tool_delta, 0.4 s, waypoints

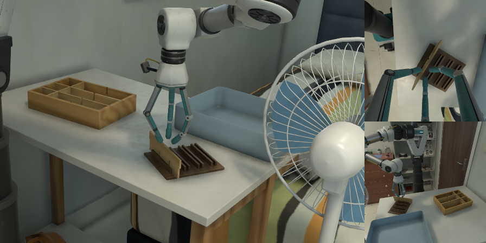R -1 519 1141, 0 100 0, 89 0 45, 25, tips 0 -19 200, 16 9 200, -16 9 199. Camera 606, 3 38 92, 100 -7 0

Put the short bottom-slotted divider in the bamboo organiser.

R500501530t500500500i500500500m500500500
